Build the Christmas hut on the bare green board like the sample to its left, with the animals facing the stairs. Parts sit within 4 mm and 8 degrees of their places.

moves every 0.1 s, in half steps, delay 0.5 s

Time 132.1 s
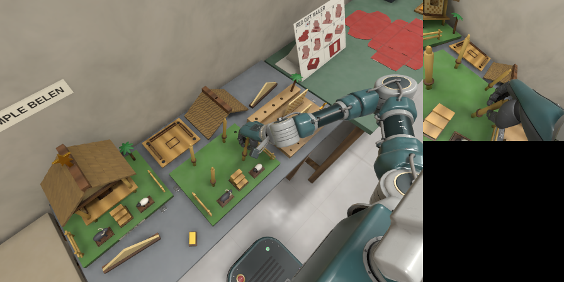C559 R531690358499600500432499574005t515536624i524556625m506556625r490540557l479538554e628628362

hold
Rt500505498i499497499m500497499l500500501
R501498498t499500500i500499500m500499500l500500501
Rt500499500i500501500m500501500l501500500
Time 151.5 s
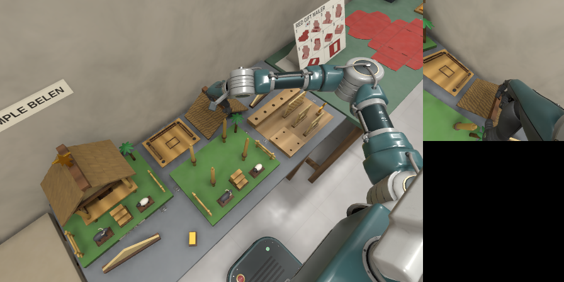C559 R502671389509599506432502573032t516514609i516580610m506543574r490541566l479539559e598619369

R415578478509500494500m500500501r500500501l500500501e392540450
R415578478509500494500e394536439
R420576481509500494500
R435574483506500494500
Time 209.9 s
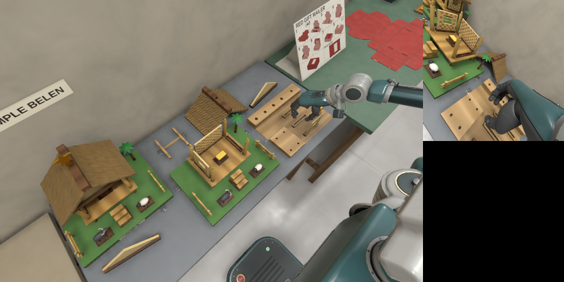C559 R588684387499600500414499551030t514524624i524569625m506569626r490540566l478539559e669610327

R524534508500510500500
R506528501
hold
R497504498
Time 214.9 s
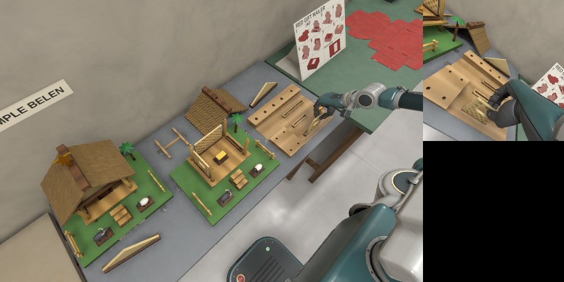C559 R611697399499600500433500574001t515537624i523553625m507553626r490540557l479538554e671607324

R427474478504460505500
R425474477504460505500
R425474477506462506500
R428474476506462506500
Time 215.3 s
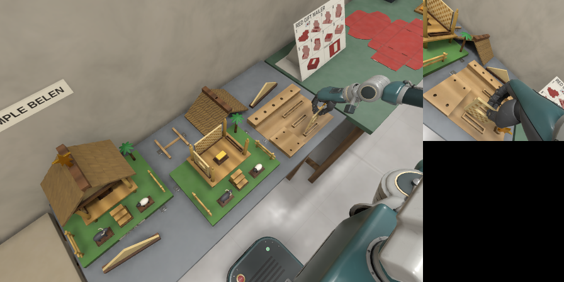C559 R604688396498600501424498565001t515537624i523553625m507553626r490540557l479538554e672608322

R428474476504462505500
R428474476504462505500
R427474478503462507500
R427474478503460507500
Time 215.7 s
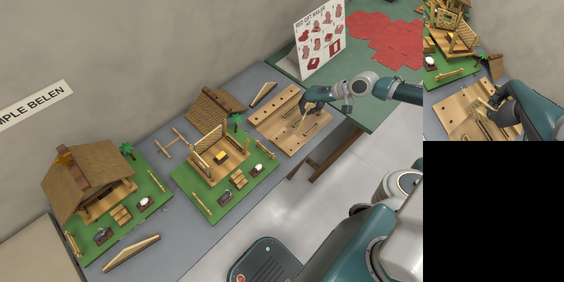C559 R589683392494600503409493541001t515537624i523553625m507553626r490540557l479538554e670611327

R427474478501460506500
R428474476501462506500
R428472479502462508500
R428474476502462508500
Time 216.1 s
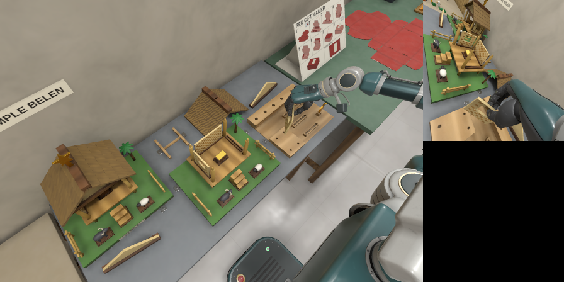C559 R574678387489599505402489514001t515537624i523553625m507553626r490540557l479538554e665614334

R428474476500462507500
R427476478501462506500
R428482479500462507500e432504549
R429492477500462507500
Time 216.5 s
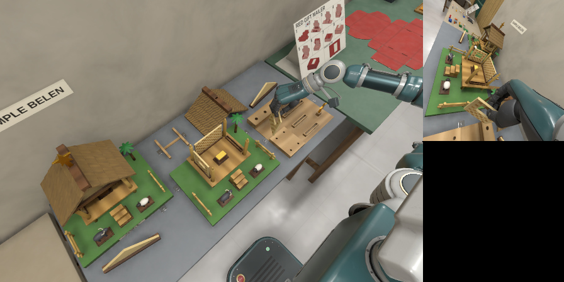C559 R558672383484599502402485486001t515537624i523553625m507553626r490540557l479538554e657617344

R431508478499462506500
R435528479499464506500
R447548483500472504500
R464560487499482502500
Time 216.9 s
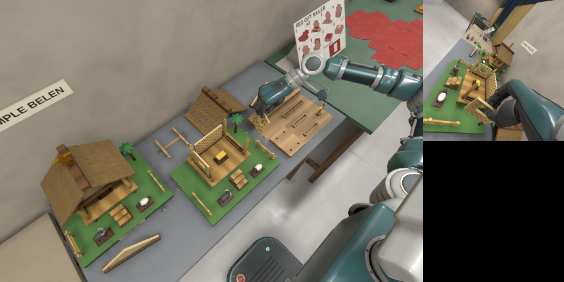C559 R543667378479598498411480459001t515537624i523553625m507553626r490540557l479538554e645619354

R484552492499490502500
R495534497
R501516498
hold
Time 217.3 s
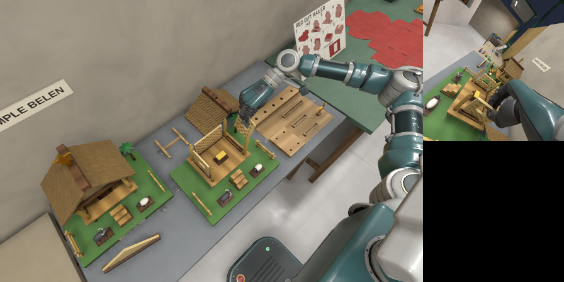C559 R529669374476597490426475437001t515537624i523553625m507553626r490540557l479538554e630621362

hold
hold
hold
hold
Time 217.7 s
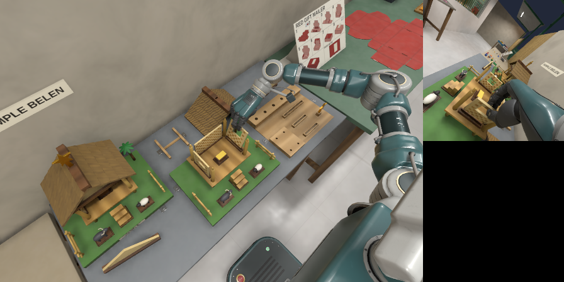C559 R524679373475596487433474431001t515537624i523553625m507553626r490540557l479538554e623626364

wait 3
R501502498500500504500
R501504498497500508500
R504506498497500508500
R502504497499500506500
hold
R501502498
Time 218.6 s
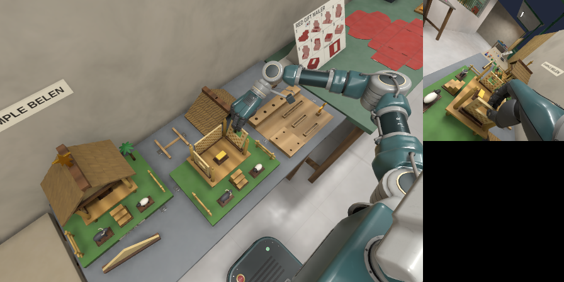C559 R524680373475596488433474431001t515537624i523553625m507553626r490540557l479538554e623626364

R503502499
R504504500
R507504500
R508504498
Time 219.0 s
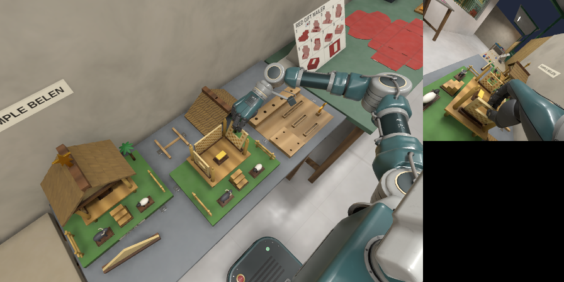C559 R524681373470594486434469431001t515537624i523553625m507553626r490540557l479538554e624628364

R506502494
R501502494498500496500e496494502
R497502498495500492500
R490500501496500488500
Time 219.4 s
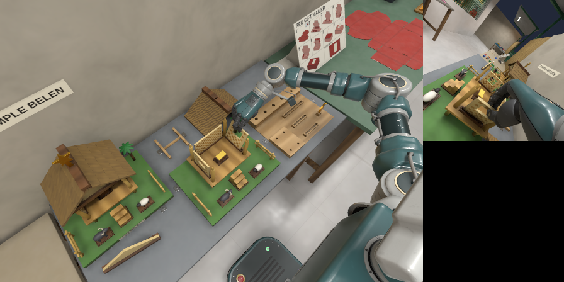C559 R525682373470594486434469431001t515537624i523553625m507553626r490540557l479538554e624628363

R488502497500500486500
R485500493504500486500
R487500490507502488500
R489500488511502490500
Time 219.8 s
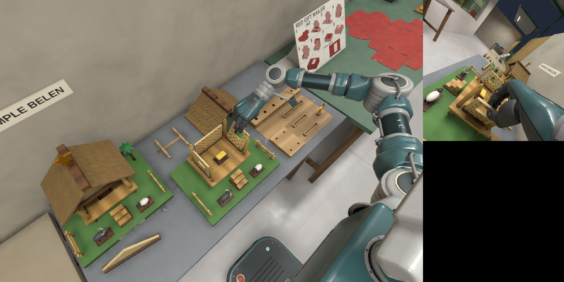C559 R526683373472595485434469432001t515537624i523554625m507553626r490540557l479538554e625628363

R490500489511500490500
R490500489509500489500
R489502488509500489500
R489502488508500491500
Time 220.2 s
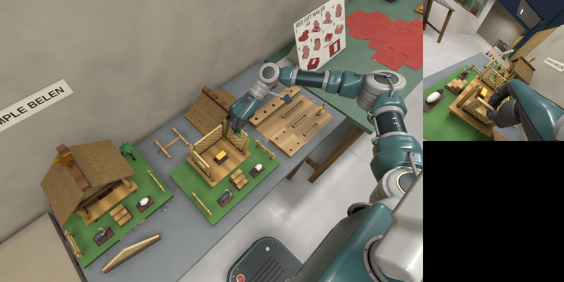C559 R523683373481597485431476432001t515537624i523553625m507553626r490540557l479538554e620627365

R489504488508500491500
R492502490507500493500
R495500492505500496500
hold
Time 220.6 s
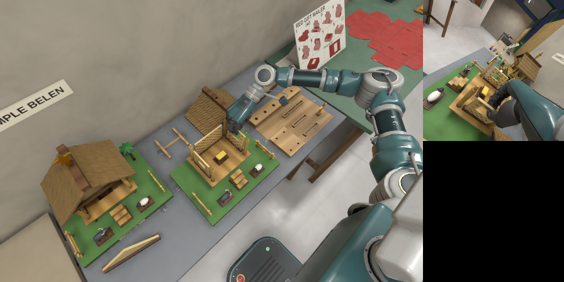C559 R522684371488599492429486431001t515537624i523553625m507553626r490540557l479538554e618625366

hold
hold
hold
R499500497
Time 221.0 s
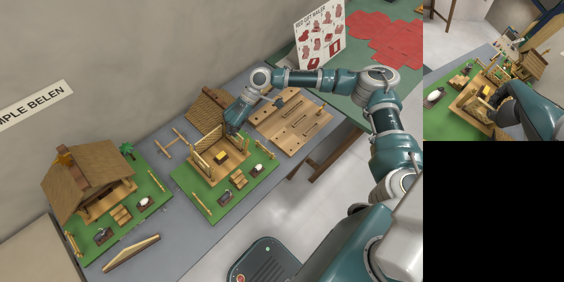C559 R520685370494600498429494430001t515537624i523553625m507553626r490540557l479538554e615624367

R499502497
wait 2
Rt501509497i499496498m500496498l500500501
R500500496t500502500i500499500m500499500l500500501
Rt500499500i500501500m500501500l501500500
Rt500499500i500501500m500501500l501500500
Rt500498500i500502500m500502500
R499496497t500498500i500503500m500503500
R499482497t500493499i500508500m500510499r500500502l500500501
R499464497t500488500i500513500m499515499r500500504l500500503e502482501
R501446498t500490500i500512500
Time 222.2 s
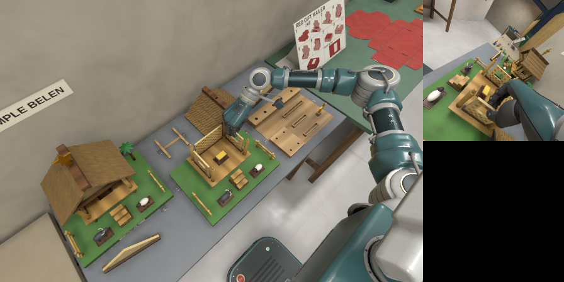C559 R520685370494600498429494430003t515536625i523554625m507554626r490540557l479538554e615624367

R503440502500502500500t500495500r500500506
R509458515500510500500t500499500l501500502
R519484530501520498500i501501500r500500504
R529504548501528498500
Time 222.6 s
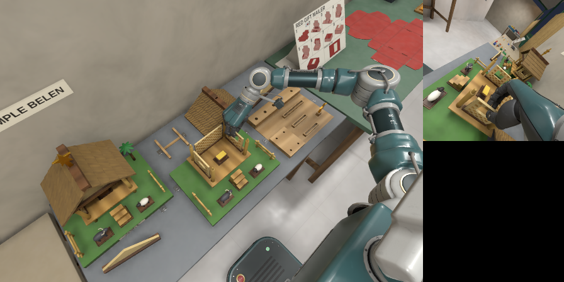C559 R520684370494600498429494430010t515533624i523558625m507558626r490540558l479538554e615623367

R535512562501534498500l500501501
R539516566498538499500
R540516568499538497500l500501501e527498491
R538516568501538498500e524494491
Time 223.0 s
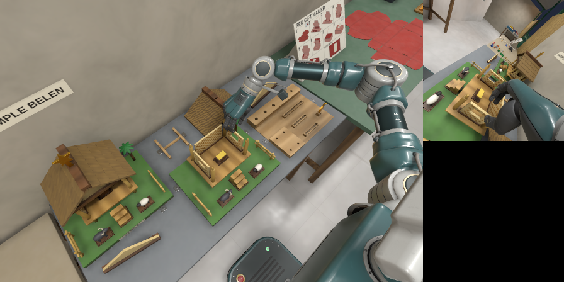C559 R521674371494600498427494432032t515524624i523570625m506570625r490540564l479538557e617619367

R536514567501538498500
R538514568501538498500
R540514568501536498500
R539516566501536498500
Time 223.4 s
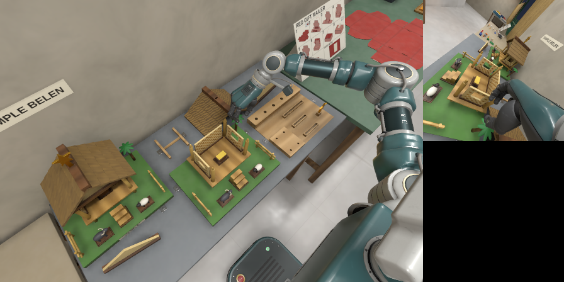C559 R527676384495600499413495451032t515523624i524570625m506570625r490540566l479539559e623620365

R539516566501538498500
R538514568501538498500
R538514568501538498500
R537516565501538498500e492498505
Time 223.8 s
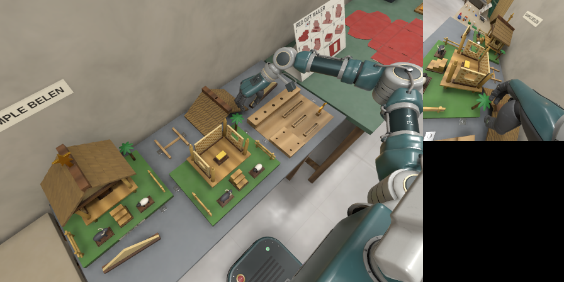C559 R535679399496600500403496477032t515523624i524570625m506570625r490540566l479539559e628619363

R537516565500538500500
R538514568500538500500
R539516566499538497500
R539514566499538497500
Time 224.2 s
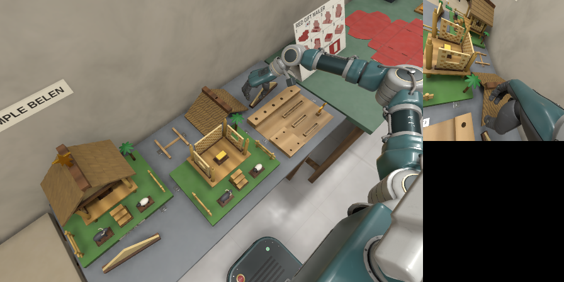C559 R543683414497600501400497503032t515523624i524570625m506570625r490540566l479539559e630620362

R537514565501538498500
R537514565501536498500
R536514560501534498500
R527522547501526498500
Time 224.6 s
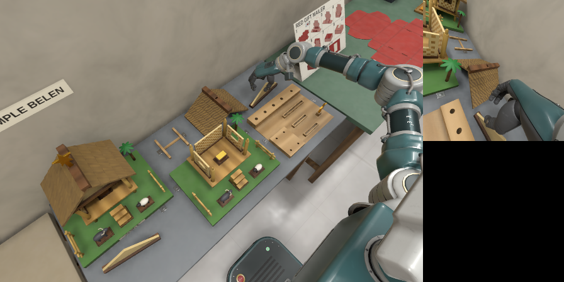C559 R551687429498600501405498531032t515523624i524570625m506570625r490540566l479539559e628620363

R518530532501520498500
R509530515e469512509
R505524503e482514503
R502512497e490512501
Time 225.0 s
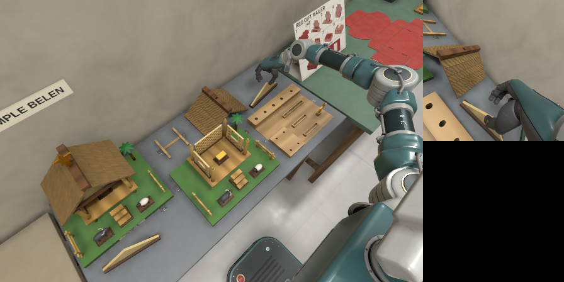C559 R559690444500600500417500555032t515523624i524570625m506570625r490540566l479539559e623622364

R500504496500500500500e490510501
hold
hold
hold
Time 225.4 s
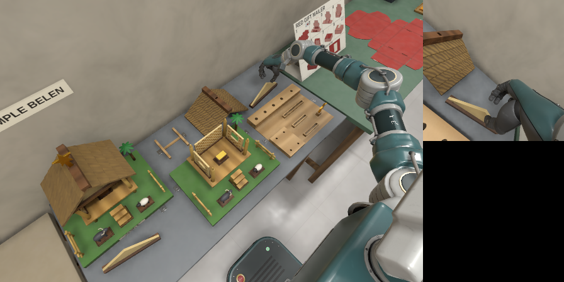C559 R563696452500600500426501567032t515523624i524570625m506570625r490540566l479539559e617625366

hold
R500496493
R500494493
hold
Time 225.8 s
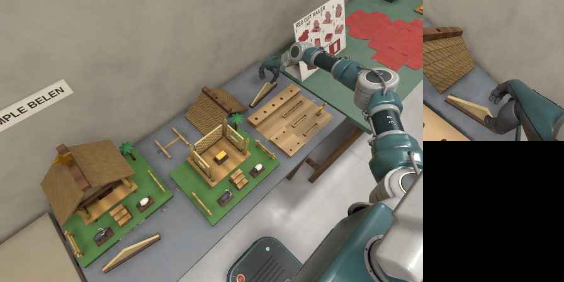C559 R563698452500600500426500567032t515523624i524570625m506570625r490540566l479539559e616626366

hold
hold
R499510497t500505500i500495500m500495500
R500522496
R500534496i500495500m500495500
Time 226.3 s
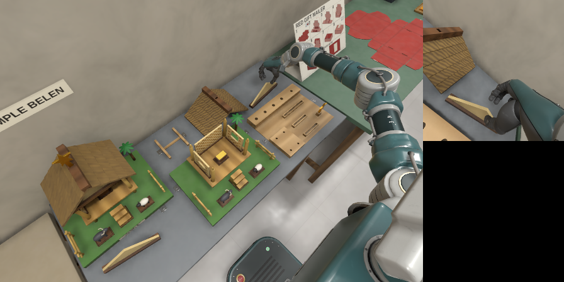C559 R563698452500600500426500567032t515523624i524570625m506570625r490540566l479539559e617626366

R499536497t500504500i500495500m500495500
R499530494t500504500i500495500m500495500
R499518494502500501500t500504500i500495500m500495500
R500506496t500504500i500495500m500495500
Rt500504500i500495500m500495500
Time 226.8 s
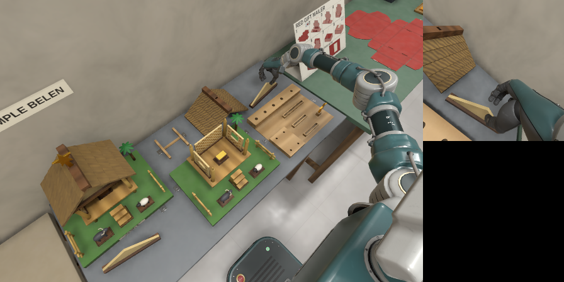C559 R563700452500600500426501567025t515527624i524567625m506567625r490540566l479539559e616627366

Rt500504500i500495500m500495500
Rt500504500i500495500m500495500
Rt500502500i499494500m500495500
Rt500504499i499498499m500498499
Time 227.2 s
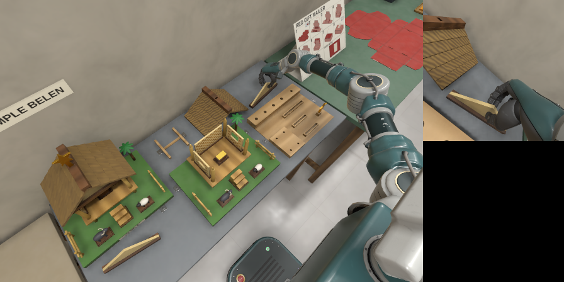C559 R563707452500600500426500567014t515531624i524561625m506561625r490540566l479539559e614631366

Rt501511496i498496498m500497497r500500498l500500498
Rt502517494i498495497m500495496r500500497
Ri498493497l501500497
Rt501515495i499491497m499492497r500500497
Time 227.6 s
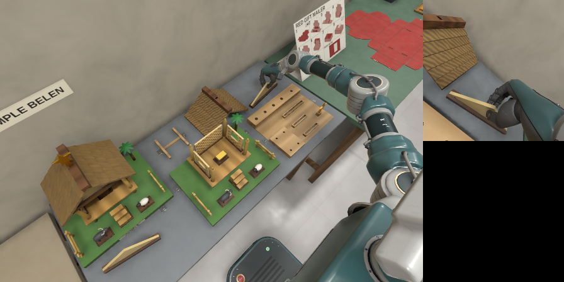C559 R563707452500600500426500567006t515535625i524556626m506556626r490540566l479539559e614631366

Rr500500497l501501498
Rl501500498
Ri498492497r500500497l500500498
R500494496
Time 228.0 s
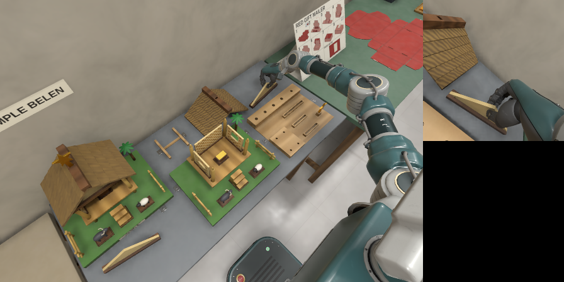C559 R563707452500600500426500567004t515537624i523555626m507555625r490540564l479539558e614631366

Rr500501497l500500498
hold
hold
Rl501499501
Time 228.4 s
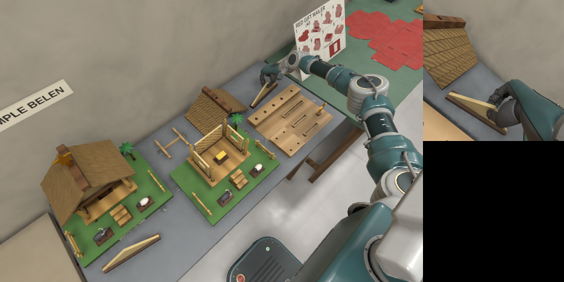C559 R563707452500600500426500567003t515536624i524554626m506554625r490540561l479540555e614631366

hold
hold
hold
hold
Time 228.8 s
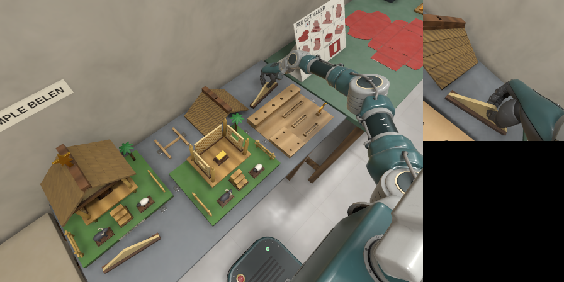C559 R563707452500600500426500567003t515536624i524554626m506554625r490541558l479539553e614631366

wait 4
R499488494
R499478494
R500460496
R501440494
R499414494e515454502
R499396494e515448502
R499386494
R501388494
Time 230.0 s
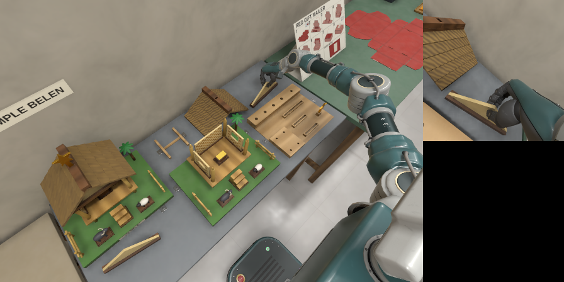C559 R563705452500600500426500567003t515536624i524554626m506555625r490541558l479539553e614630366

R500388496
R498390496
R496400495
R499414494
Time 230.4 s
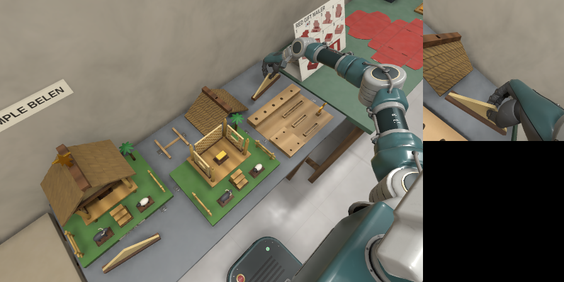C559 R563689452500600500426499567003t515536624i524554626m506554625r490541558l479539553e619621366

R500440496e490478501
R500462496e489482503
R500482496
hold
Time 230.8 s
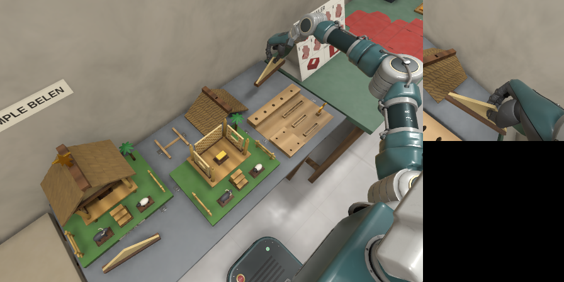C559 R563666452500600501426499567003t515536624i524554626m506554625r490541558l479539553e622613365

hold
hold
hold
hold
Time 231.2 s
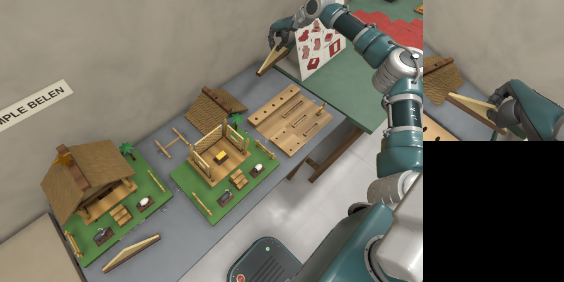C559 R563653452500600500426500567003t515536624i524554626m506554625r490541558l479539553e622608365

R499500494
hold
hold
hold
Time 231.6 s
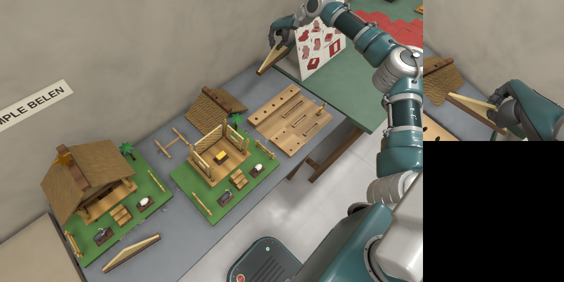C559 R563653452500600500426500567003t515536624i524554626m506554626r490541558l479539553e622608365

B499502505
B495509518
B489518536
B483525553
B480529562
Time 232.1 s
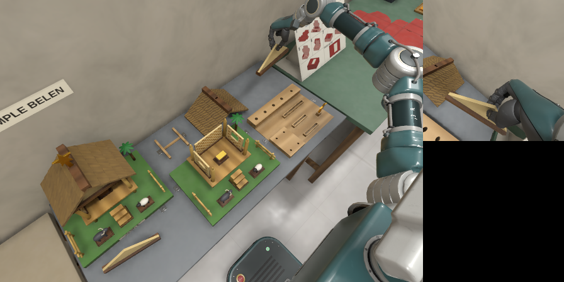C559 R563653452500600500426500567003t515536624i524554626m506554626r490541558l479539553e622608365

B480530563
B483527556
B487520542
B493511524
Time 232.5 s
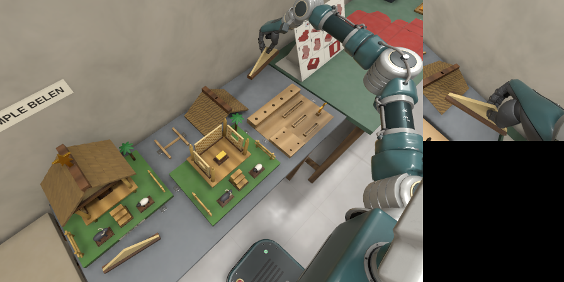C559 R548653447500600500421500562003t515536624i524554626m506554625r490541558l479539553e615608363

hold
hold
hold
R497494493500500500500
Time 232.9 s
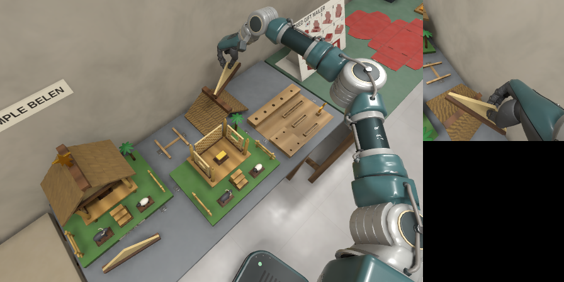C559 R509652423500600501412500547003t515536624i524554626m506555626r490541558l479539553e591608354

hold
hold
hold
hold
